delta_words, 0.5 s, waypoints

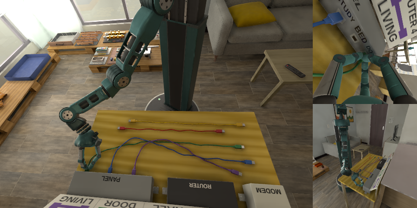R -372 638 127, -6 53 -85, -88 -43 -20, 4, tips 0 -14 151, 1 0 148, -13 8 151. Base. Camera 684, -8 82 57, 100 10 0

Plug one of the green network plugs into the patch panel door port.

R away 2 tipnear 1 tipright 1 close 3t500516492i487492490m519489489 B500500501
